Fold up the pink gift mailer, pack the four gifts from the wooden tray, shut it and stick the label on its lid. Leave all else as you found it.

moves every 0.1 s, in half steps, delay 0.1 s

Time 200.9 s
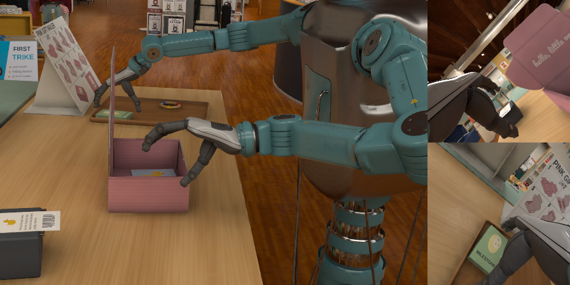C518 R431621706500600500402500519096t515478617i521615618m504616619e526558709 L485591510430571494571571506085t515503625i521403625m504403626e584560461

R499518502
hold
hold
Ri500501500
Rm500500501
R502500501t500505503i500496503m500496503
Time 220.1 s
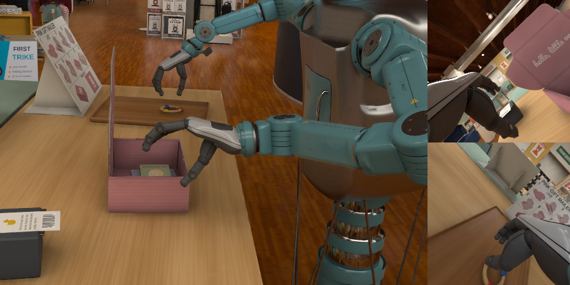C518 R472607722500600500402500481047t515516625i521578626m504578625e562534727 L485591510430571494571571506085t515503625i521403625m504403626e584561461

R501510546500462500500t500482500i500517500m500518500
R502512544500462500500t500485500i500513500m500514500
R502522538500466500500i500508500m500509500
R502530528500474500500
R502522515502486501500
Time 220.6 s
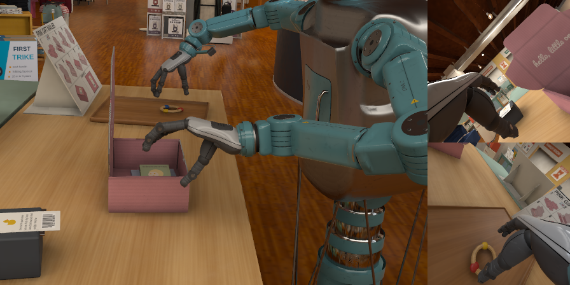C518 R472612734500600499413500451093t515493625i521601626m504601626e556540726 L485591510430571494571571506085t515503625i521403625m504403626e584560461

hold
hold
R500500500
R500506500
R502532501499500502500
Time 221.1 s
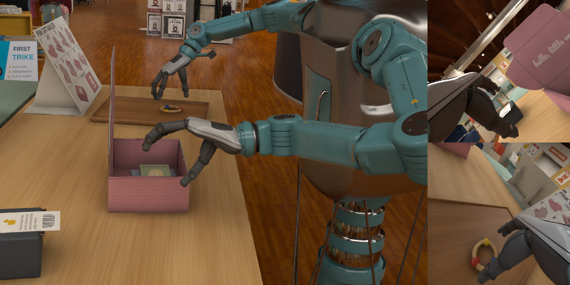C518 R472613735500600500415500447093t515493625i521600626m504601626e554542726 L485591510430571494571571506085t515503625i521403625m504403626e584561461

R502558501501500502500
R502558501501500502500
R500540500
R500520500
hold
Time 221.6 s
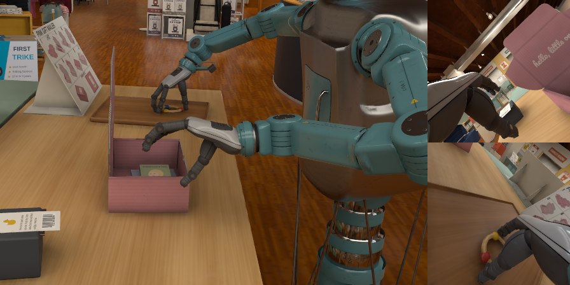C518 R473624735498600500415498447093t515493624i521600626m505601625e551547724 L485591510430571494571571506085t515503625i521403625m504403626e584561461

hold
R502506501497500497500t500502500m499497500
R502506501495500495500t500505500i500499499m499495500
R500506500495500495500m500495500
Rt500505500i500500499m500494500
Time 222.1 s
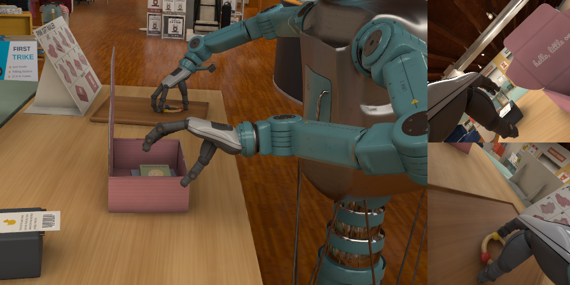C518 R473624735499600498415498447090t515494624i521598627m504600625e550548724 L485591510430571494571571506085t515503625i521403625m504403626e584561461

Rt500506500m500494500
Rt500507500m500494500
Rt500508501i500508498m500494501
Rt500508501m500494501
Rt500508501m500494501
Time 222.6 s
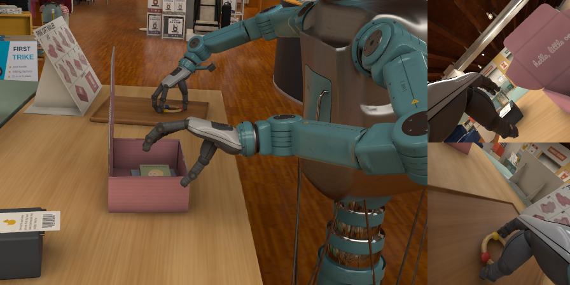C518 R473624735500600498415499447083t515498624i521597627m504596625e550548724 L485591510430571494571571506085t515503625i521403625m504403626e584561461

hold
Rt500506500m500495500
Rm500495500
Rt500506500m500495500
Rt500506500m500495500
Rt500507500m500495500
R500508500m500495500
Rt500507501m500495501
Rt500505501i500498501m500499501
Rt500509500i500496501m500498500
Rt500512500i500495502m500497500
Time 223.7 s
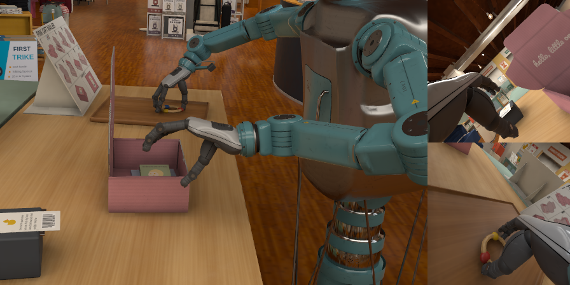C518 R473624735500600498415499447077t515504624i521603625m504589625e550548724 L485591510430571494571571506085t515503625i521403625m504403626e584561461

Rt500511500
Ri500497501m500495500
hold
Rt500507500m500496500
R501502498501500502500t500502500m500499500
R501498498503500503500t500499500i500501500m500501500
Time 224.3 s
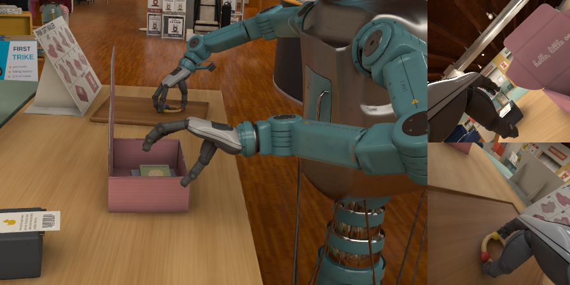C518 R473624735500600498415499447072t515506624i521597627m504590625e550548724 L485591510430571494571571506085t515503625i521403625m504403626e584561461

Rt500498500i500502500m500501500
R498498499t500498500i500503499m500502500
Rt500498500i500501500
R500498500t500498500m500502500
Rt500494500i500500501m500503500
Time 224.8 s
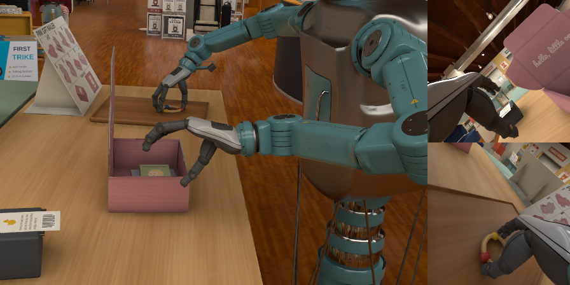C518 R473624735499600499415499447077t515504624i521599626m504592625e551547724 L485591510430571494571571506085t515503625i521403625m504403626e584561461

Rt500495500i500501500
Ri500500499
R500506500i500500499
R500510500i500499499
R500508500i500498499
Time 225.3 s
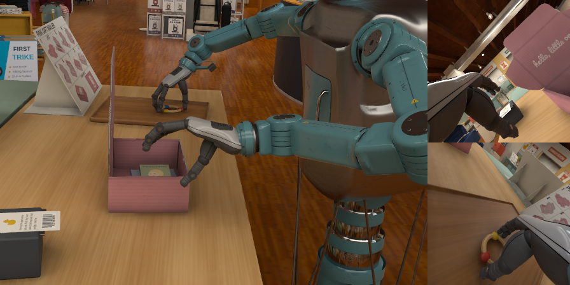C518 R473624735499600499415499447083t515499624i521598626m504595625e551547724 L485591510430571494571571506085t515503625i521403625m504403626e584560461

Ri500497500
hold
hold
R500506500498500499500t500506500i500495500m500495500
R500506500496500499500i500496500
Ri500496500m500494500
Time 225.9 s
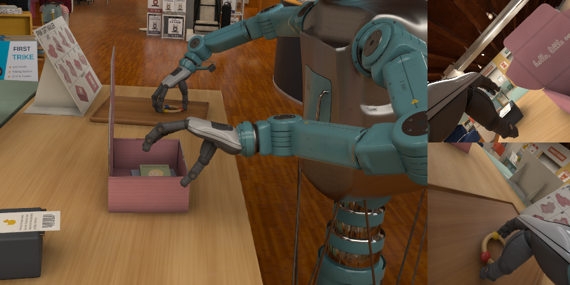C518 R473624735499600499415499448081t515498624i521594626m504595625e551547724 L485591510430571494571571506085t515503625i521403625m504403626e584561461

Rt500507501i500496500m500495501
Rt500507501i500496500m500495501
Ri500496500m500495500
R500506500i500496500m500495500
Rt500502500i501500500m500495500
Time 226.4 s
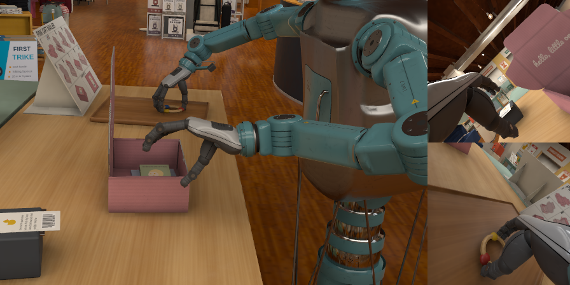C518 R473624735499600498415498448070t515502624i521587625m504588625e550548724 L485591510430571494571571506085t515503625i521403625m504403626e584561461

Rt500503500i500499500m500499500
Rt500507500i500497500m500499500
Rt500512501i500494500m500498500
R500498500t500511501i500495500
R500490500i500495500m500496500
R500484500t500508500
R500482500t500507500i500495500m500497500
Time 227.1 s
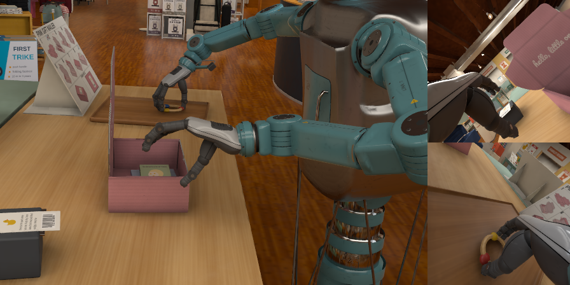C518 R473624735500600498415499447068t515504625i521586625m504587625e550547724 L485591510430571494571570506085t515503625i521403625m504403626e584561461

R500488500
hold
hold
hold
R497480480
R493460460
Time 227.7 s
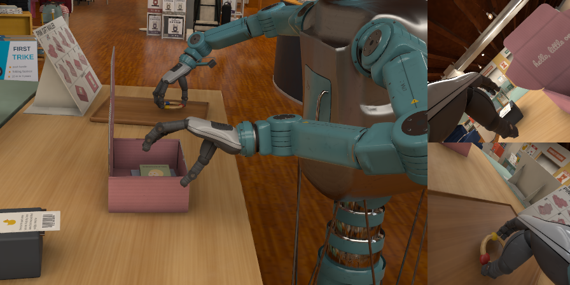C518 R473621735500600498415498448068t515503624i521586625m504587626e551546725 L485591510430571494571571506085t515503625i521403625m504403626e584561461

R493454444
R492460433
R494470419
R497480410498502499500
R496486405
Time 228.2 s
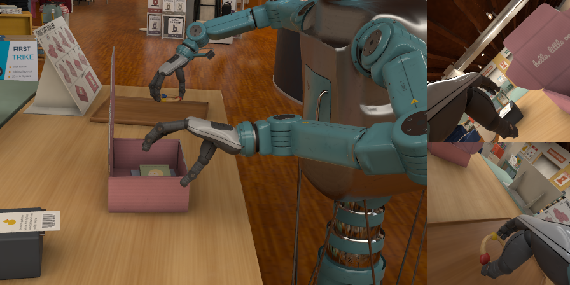C518 R471611717499600498415499448068t515503624i521586625m504587626e557539726 L485591510430571494571571506085t515503625i521403625m504403626e584561461

R496486405500502500500
R496486405
R496486405498502499500
R496486405498502499500
R496486405498502499500
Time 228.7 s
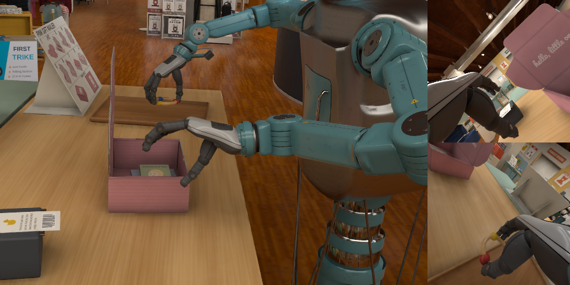C518 R470607691500600498414499449068t515503624i521586625m504587626e556539726 L485591510430571494571571506085t515503625i521403625m504403626e584561461

R496484405498504499500
R498486406
R497486408500502500500e462524487
R495486407500502500500e452528480
R496486405e448530477
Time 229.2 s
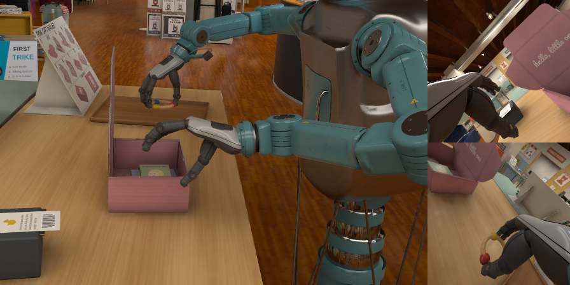C518 R469603666500600498413499451068t515503624i521586625m504587626e548545724 L485591510430571494571571506085t515503625i521403625m504403626e584561461

R498488406500502500500
R499488408
R499490410
R501494411498502499500
R503496411
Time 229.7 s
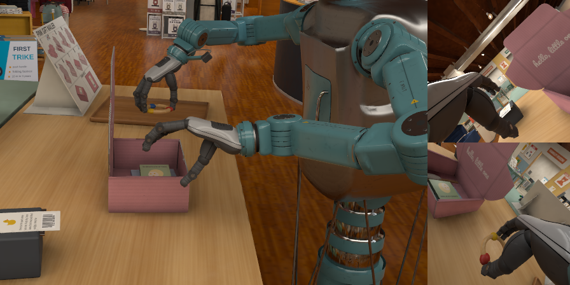C518 R468600641500600498412499452068t515503624i521586625m504587626e533554715 L485591510430571494571571506085t515503625i521403625m504403626e584561461

R503496411
R504496412
R504500414e447518437
R504500414
R506500414
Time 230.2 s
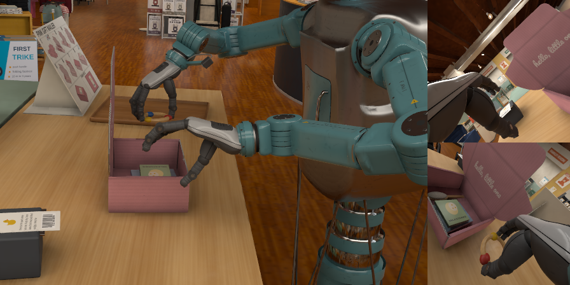C518 R469599617500600497412499453068t515503624i521586625m504587626e518562700 L485591510430571494571570506085t515503625i521403625m504403626e584561461

R506500414
R506500414
R506500412
R504500412499500502500
R504500414e473500419
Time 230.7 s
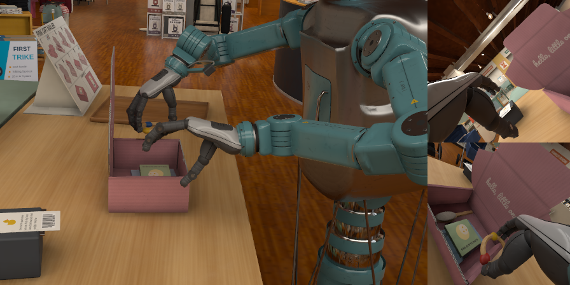C518 R471599593500600497412499453068t515503624i521586625m504587626e507566679 L485591510430571494571570506085t515503625i521403625m504403626e584561461

R506500414e478496419
R504498420
R504500451
R501500484
R500500500500500500500
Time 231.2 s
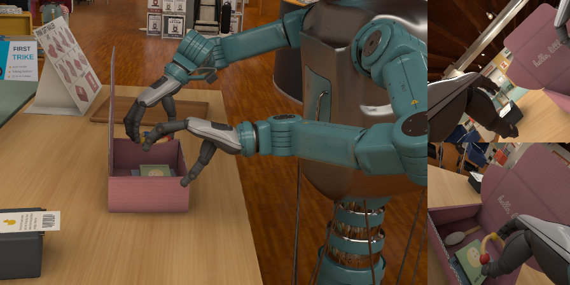C518 R472599575499600498412498453068t515503624i521586625m504587626e502566660 L485591510430571494571571506085t515503625i521403625m504403626e584561461

hold
R500506500
R502534501
R502566501t501507500
R502574501
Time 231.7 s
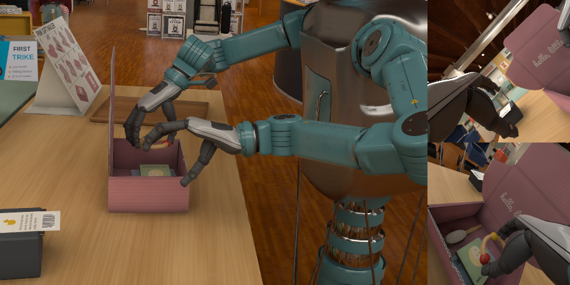C518 R472604575499600498412498453068t515503624i521586625m504587626e503568660 L485591510430571494571571506085t515503625i521403625m504403626e584561461

R499566502
R500550500
R500534500
R502516501
hold
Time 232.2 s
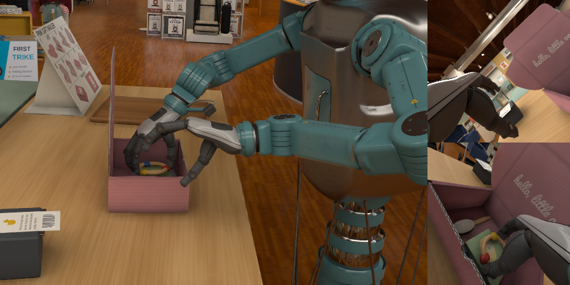C518 R472618575499600498412498453068t515503624i521586625m504587626e506576660 L485591510430571494571570506085t515503625i521403625m504403626e584561461

R500502500
Re498492499
hold
hold
hold
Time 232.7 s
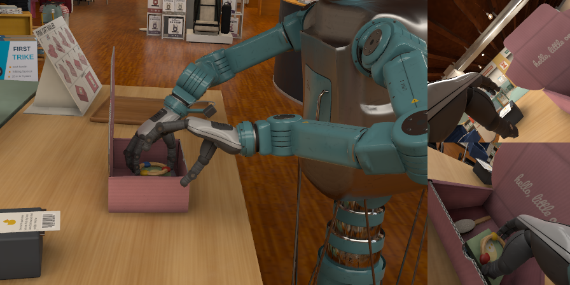C518 R472618575499600497412498453068t515503624i521586625m504587626e506575661 L485591510430571494571571506085t515503625i521403625m504403626e584560461

hold
R500498500t500504500i500498500m500498500
Rt499500500i500499500m500499500
R498496499t500499500i500501500m500501500
R498494499500498500500t500499500i500502500m500502500
R496484501500486500500t500498500i500503500m500503500
R496474501500472500500t500497500i500504500m500504500
R496474501499466502500t500493500i500510500m500509500
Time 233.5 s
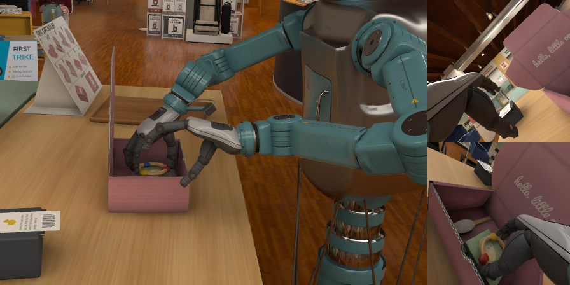C518 R472616575499600498414498449072t515501624i521588625m504589626e506574661 L485591510430571494571571506085t515503625i521403625m504403626e584560461

R498480501499466502500t500489499i500513500m500514500
R498488501500466500500t500486496i500516497m500517498
R498496501500466500500t500487495i500513495m500515496
R498500501500466500500t500492497i500508496
R498500501500464500500i500507496
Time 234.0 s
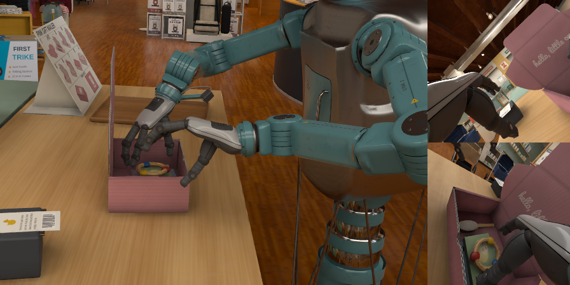C518 R471612575499600498434498425096t515485621i521606624m504608624e504569666 L485591510430571494571571506085t515503625i521403625m504403626e584560461

R498500499500464500500t500499500i500506497
R498500501500466500500i500505497
R498500501500466500500
R499500502500466500500
R500498500498466501500
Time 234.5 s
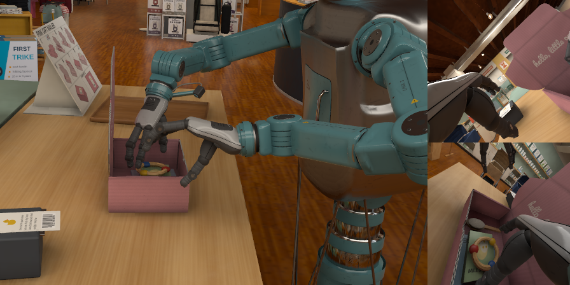C518 R470612576500600498462498408096t515482620i521609623m504613622e503566667 L485591510430571494571571506085t515503625i521403625m504403626e584560461

R498498501499466502500
R498498501500466500500
R498500499500466500500
R498500499500464500500e493492481
R499500502499464502500
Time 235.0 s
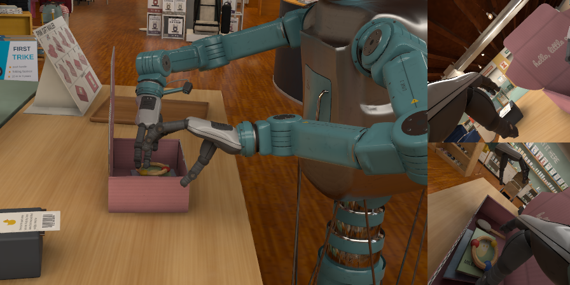C518 R470612576500600497493497400096t515482620i521609623m504613622e502565664 L485591510430571494571571506085t515503625i521403625m504403626e584560461

R499500502499466502500
R498506501500468500500
R498522499502478501500
R500538500502490501500
R502530501
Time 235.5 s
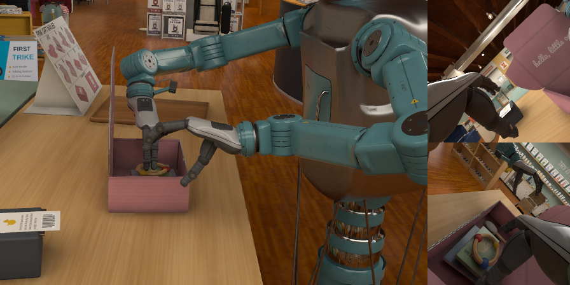C518 R470614576501600497522497402096t515482620i521609623m504613622e501565658 L485591510430571494571571506085t515503625i521403625m504403626e584561461

hold
hold
hold
R499514498
R499530498
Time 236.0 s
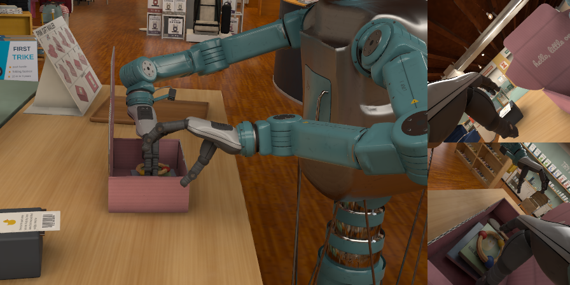C518 R470618576501600497523497403096t515482620i521609623m504613622e502567658 L485591510430571494571571506085t515503625i521403625m504403626e584561461

R501538498
R501534498
R500520500i500504497
Ri500504497
Ri500505496
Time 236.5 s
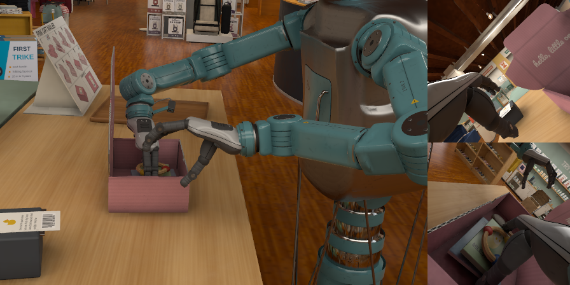C518 R470625575501600497523497403096t515482620i521610622m504613622e503570656 L485591510430571494571571506085t515503625i521403625m504403626e584561461

R499502502
Ri500501498
Rt500505502i500495503m500497502
Rt500507503i500496503m500495503
Ri500495503m500495503
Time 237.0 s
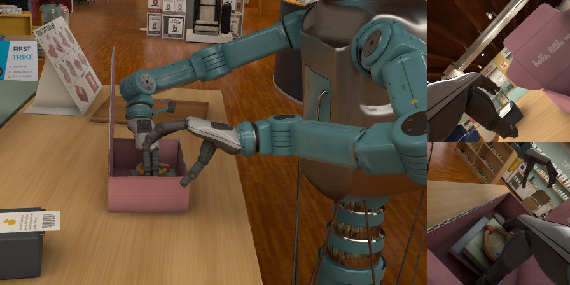C518 R470625576501600498523497403096t515484621i521612621m504611623e503570656 L485591510430571494571571506085t515503625i521403625m504403626e584561461

Rt500499499i500493503m500494502
Ri500498501m500494501
Rm500495500
Rt500499500m500495500
Rt500499500m500495500
Rt500502501i500497501m500499500
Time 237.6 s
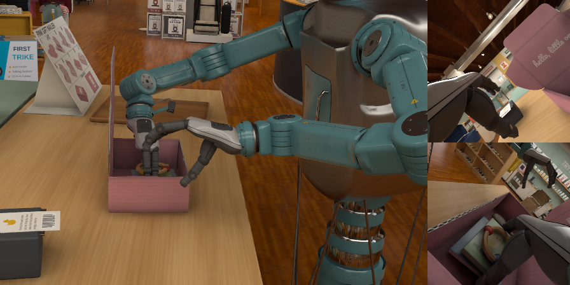C518 R470625576501600497523497403096t515483620i521608623m504602625e503570656 L485591510430571494571571506085t515503625i521403625m504403626e584561461

Rt500509502i500493502m500498500
Rt500515503i500490503m500496500
Rt500514503i500491503m500494501
Rm500492501
Rt500511502
hold
Ri500491503
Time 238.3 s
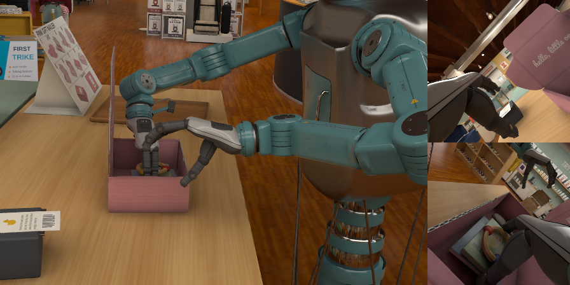C518 R470625576501600497523497403096t516487622i521606624m504602625e503570656 L485591510430571494571571506085t515503625i521403625m504403626e584561461

hold
hold
R494500498500502500500
R488500497500506500500
R485500496
R484500498501506502500t498510503i499490503
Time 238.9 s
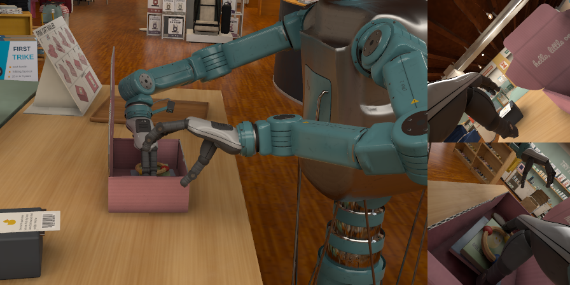C518 R469625575501600497521497402096t516487622i522606624m504602625e503570655 L485591510430571494571571506085t515503625i521403625m504403626e584561461

R484500498501508502500
R484500498500508500500
Rt500513503i499492502m500494500
R496500499
hold
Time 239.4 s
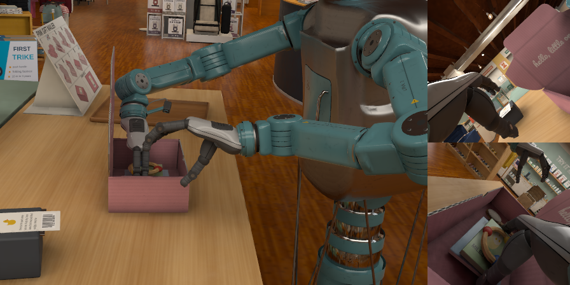C518 R465625575501600497516497401096t515485622i521605624m504601626e503570653 L485591510430571494571571506085t515503625i521403625m504403626e584561461

hold
Rm500491501
hold
Rt499505501i500496501m500496500
Rt500499500i501500500m500500499
R500498500i500501500m500501500
Rt500499499i500502499m500501500
Rt500499499i499502499m500502501
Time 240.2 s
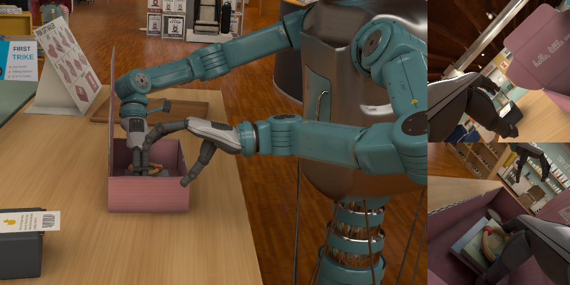C518 R465625575501600497516497401096t516485622i521608623m504604625e503570653 L485591510430571494571571506085t515503625i521403625m504403626e584561461

R500500500t500498498i500501498m500503500
Rt500496498i500506496m500504499
Rt500497498i500508495
Rt500499499i500508493
Rt500501501i500503497m500503498
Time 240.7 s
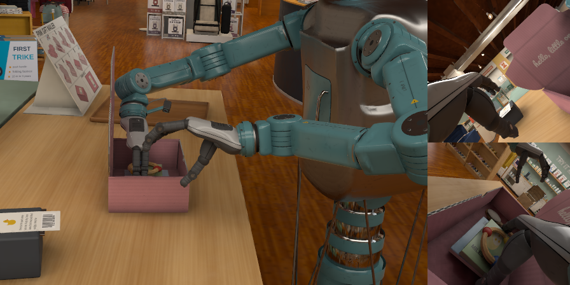C518 R465624575501600497516497401096t516480619i521610622m504609624e503570653 L485591510430571494571571506085t515503625i521403625m504403626e584561461

Rm500505497
hold
Ri500500501
Rt500499499
R502476501
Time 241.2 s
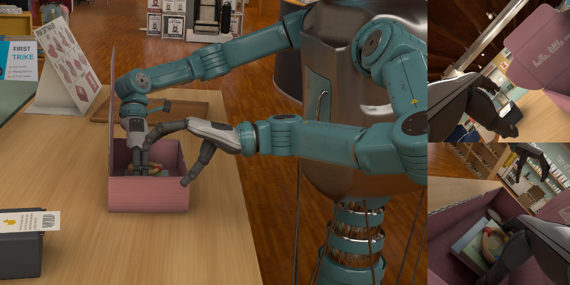C518 R465624575501600497516497401096t516482620i521613620m504613621e503570653 L485591510430571494571571506085t515503625i521403625m504403626e584561461

R506436500e486466519
R510406501
R512398503
R508406515498506501500
R504418537493516504500
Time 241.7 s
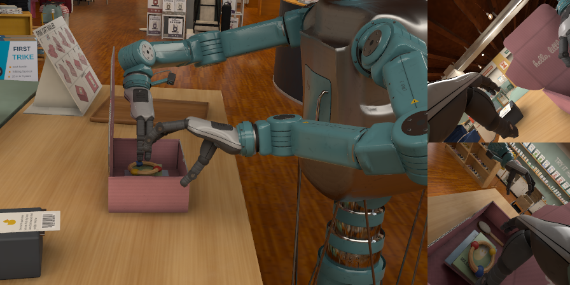C518 R467604575500600497516497401096t516481619i521612621m504614621e500562658 L485591510430571494571571506085t515503625i521403625m504403626e584561461

R502440557488524507500
R500464566485530510500
R497484570485532510500e535500597
R497492570485532510500
R497494570485532510500
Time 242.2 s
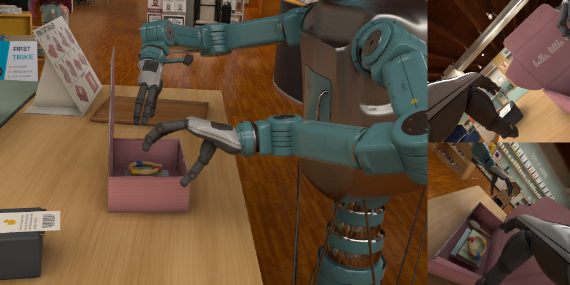C518 R466593591489598486491485402096t516481619i521612621m504614621e505558681 L485591510430571494571571506085t515503625i521403625m504403626e584560461

R497494570485532510500
R497492570485532508500
R497492570485532510500
R497494570485532510500
R495494567485532510500
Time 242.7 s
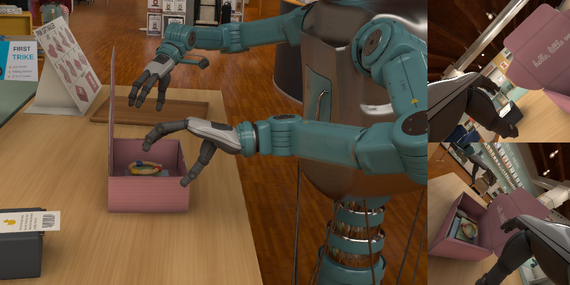C518 R465590610474594477464469412096t516481619i521612621m504614621e519559702 L485591510430571494571571506085t515503625i521403625m504403626e585560461

R496496563487534511500
R497498555487534511500
R496500545485532510500
R493504533485532510500
R491508523485532510500
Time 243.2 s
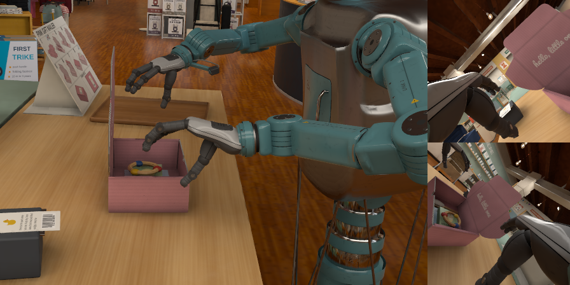C518 R463589625458587475444453432096t516481619i521612621m504614621e534560714 L485591510430571494571571506085t515503625i521403625m504403626e585560461

R492512514485532510500
R493510510489526509500
R496504505495514505500
hold
hold
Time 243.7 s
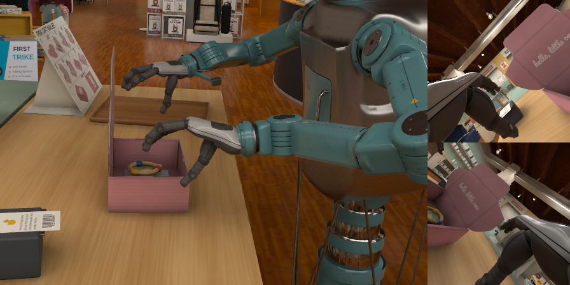C518 R462591628447582477435443450096t516481619i521612621m504614621e540569714 L485591510430571494571571506085t515503625i521403625m504403626e584560461

R496508501495514505500t499502501i500496502m500497502e505524491 L470516481t500503500i500497500m500497500
R492514500489528509500t499504502i500494503m500495503 L439530466t500509499i500493500m500491500
R488516497484532512500t500504503m500495503 L420530475i501492499
R484516498484532512500t500503502m500495502 L414520496
R471518494485532510500t500504502 L411510512
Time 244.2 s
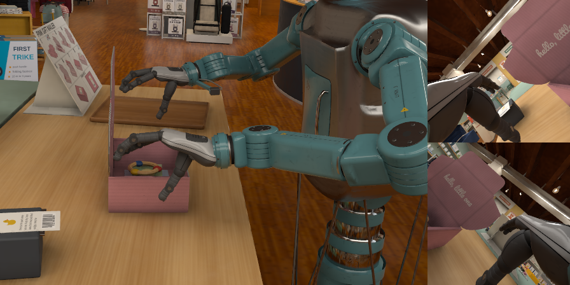C518 R459594628438576480431435468096t515484621i521607623m504609624e542579709 L472596506430571494571570506096t515511623i521395624m504395626e580566463

R452518484487530509500t500503501i500498501 L416506518e432538535
R428516475492520506500t500507502i500495502m500497501 L447504512e456518523
R415512469497508503500t500501500i500501500m501500500 L480500505e483506508
R443504480t500505502i500498501m500498501 Le498502501
R479502492t500498500i501502500m500501500
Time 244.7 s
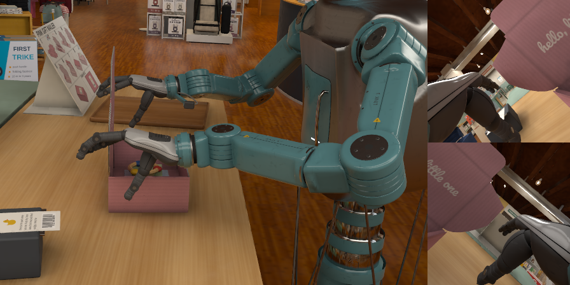C518 R443598622431571486430430487096t515490623i521605624m504605625e538593691 L458597508430571494571570506096t515512623i522394624m504394626e568573469

hold
Rt500497499
hold
hold
hold
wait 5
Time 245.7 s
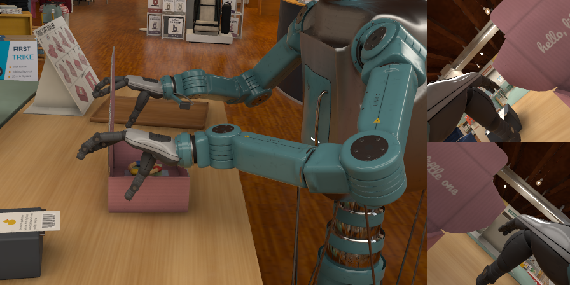C518 R442598622431571486430429486096t515488623i521604625m504606625e536594690 L458597508430571494571571506096t515512623i522394624m504394626e568574469

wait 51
R511500482 L505500520
R523500465500502500500 L510500538
R533500466e504514480 L519500541
R536500475 L527500535
R540498484 L534500528
